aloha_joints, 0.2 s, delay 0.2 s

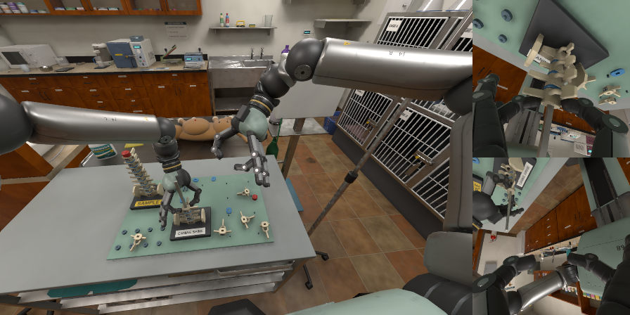R joints 123 43 -107 107 -45 65 -32, 414 -42 366, -47 60 -65, -79 -61 1, 42, tips 0 -31 129, 23 102 129, 0 29 130, -23 102 129. L joints 112 16 -132 87 -60 57 -85, 458 105 126, -55 -15 -82, 44 -89 -13, 27, tips 0 23 129, 23 -83 143, 0 -21 131, -23 -82 143. Torso joints 783. Base. Camera 139 -16 636, 73 -13 -67, -18 -98 0
[1.956, 0.284, -2.306, 1.525, -1.046, 1.002, -1.478, 0.21, 0.000, 0.023, 0.129, 0.023, -0.083, 0.143, 0.000, -0.021, 0.131, -0.023, -0.082, 0.143, 2.139, 0.745, -1.860, 1.862, -0.783, 1.132, -0.567, 0.34, 0.000, -0.031, 0.129, 0.023, 0.102, 0.129, 0.000, 0.029, 0.130, -0.023, 0.102, 0.129, 0.783, 0.000, 0.000, 0.000]

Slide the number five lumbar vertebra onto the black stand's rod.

[1.955, 0.285, -2.305, 1.526, -1.046, 0.999, -1.476, 0.28, 0.000, 0.030, 0.129, 0.023, -0.085, 0.142, 0.000, -0.027, 0.131, -0.023, -0.084, 0.142, 2.139, 0.745, -1.860, 1.862, -0.783, 1.133, -0.567, 0.34, 0.000, -0.031, 0.129, 0.023, 0.102, 0.129, 0.000, 0.029, 0.130, -0.023, 0.102, 0.129, 0.783, 0.000, 0.000, 0.000]
